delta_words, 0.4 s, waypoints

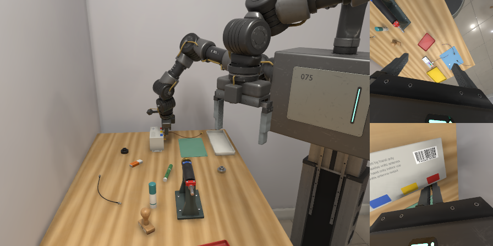R -99 581 1391, -3 90 44, -7 -44 90, 7. L 126 248 599, 0 100 0, 71 0 -71, 110. Base. Camera 635, 0 36 93, 100 0 0

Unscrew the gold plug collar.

R right 1 down 1 away 2 tipnear 8 tipright 1 open 12 L right 0 tipaway 0 B500500500
